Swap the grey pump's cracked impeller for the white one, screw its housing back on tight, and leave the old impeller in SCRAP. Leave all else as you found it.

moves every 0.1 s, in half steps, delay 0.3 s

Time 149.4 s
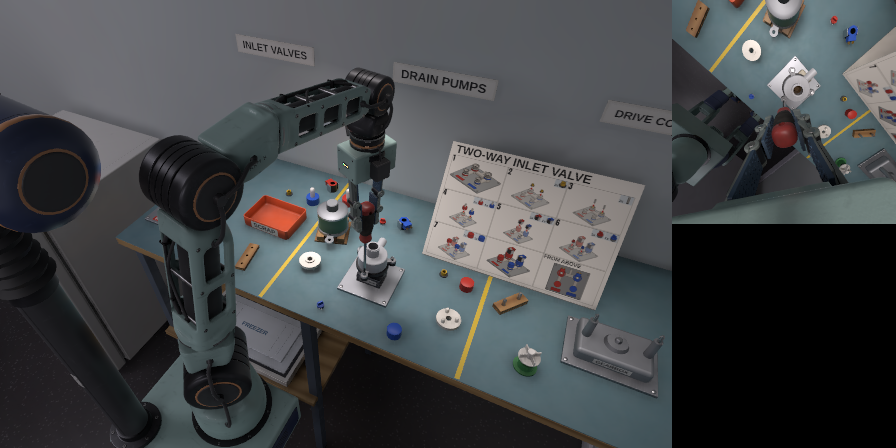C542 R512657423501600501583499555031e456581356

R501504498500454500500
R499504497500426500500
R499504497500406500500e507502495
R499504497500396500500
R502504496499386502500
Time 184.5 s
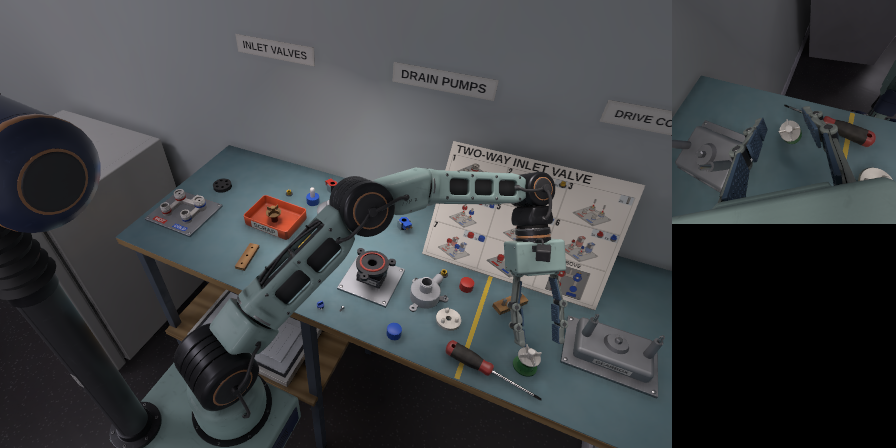C542 R595690374506575434400500492063e508625396

R501562498500504500500
R500548500
R500526500
hold
R500500500
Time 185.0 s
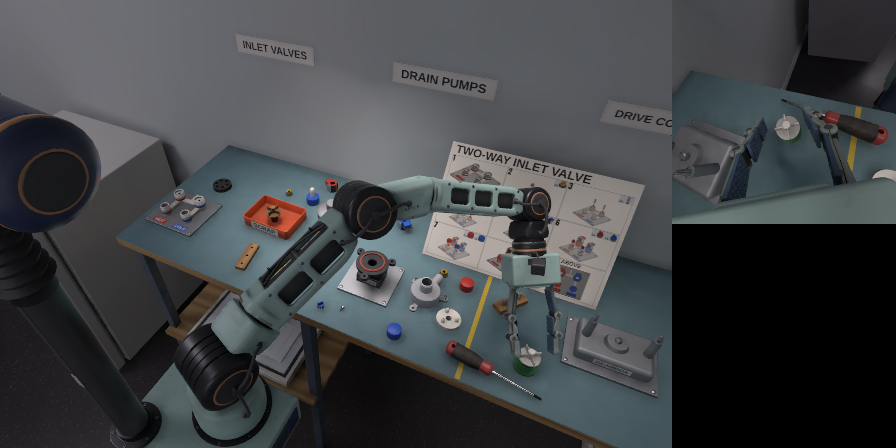C542 R595700374504575434400500494063e509628397

R500500500500500500460
R500500500500500500460
R500500500500500500460
R500500500500500500460
R500500500500500500490
R500500500500500500490
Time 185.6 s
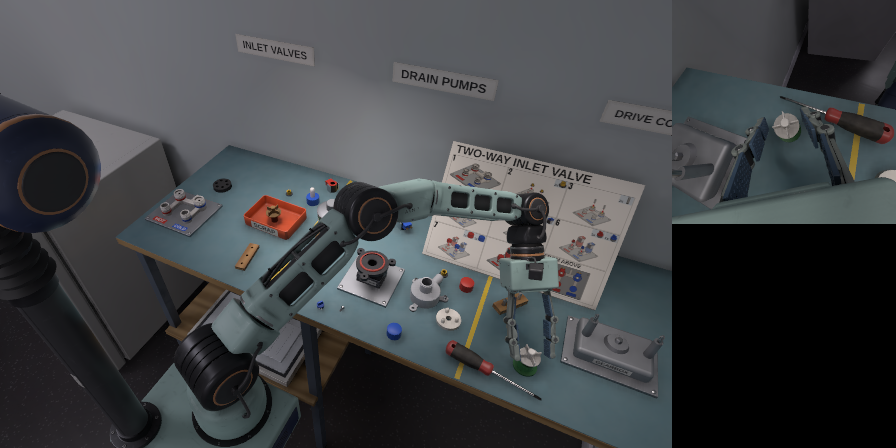C542 R595702374505575434400500494052e509629397

R500500500500500500490
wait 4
R500470500
R496442503500498500500
R473434520500486500500e451448510
R447444541500474500500
